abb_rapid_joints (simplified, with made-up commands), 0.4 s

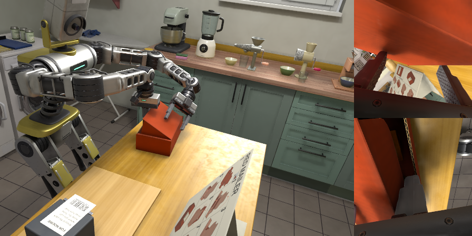R joints 101 15 -98 96 -82 79 -15, 415 13 90, 4 7 -100, -99 -10 -5, 0. L joints 85 30 -94 64 -34 64 -41, 536 38 96, -13 -83 -55, 80 24 -55, 77. Torso joints 379. Base. Camera 773 -940 648, -20 86 -47, 96 28 10
T_ROB_R: MoveAbsJ [100.9,14.9,-98.0,96.4,-81.9,79.5,-15.1], v10, fine, tool0;
T_ROB_R: g_MoveTo 0.0;
T_ROB_L: MoveAbsJ [85.4,30.2,-94.5,64.4,-33.7,64.4,-40.9], v10, fine, tool0;
T_ROB_L: g_MoveTo 76.6;
Set_torso [378.9];
Set_base [0.0,0.0,0.0];

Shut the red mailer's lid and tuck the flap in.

T_ROB_R: MoveAbsJ [104.3,17.6,-98.3,107.9,-87.3,77.5,-4.8], v150, fine, tool0;
T_ROB_R: g_MoveTo 0.1;
T_ROB_L: MoveAbsJ [88.3,29.6,-97.2,68.6,-41.6,61.4,-52.3], v50, fine, tool0;
T_ROB_L: g_MoveTo 76.5;
Set_torso [380.7];
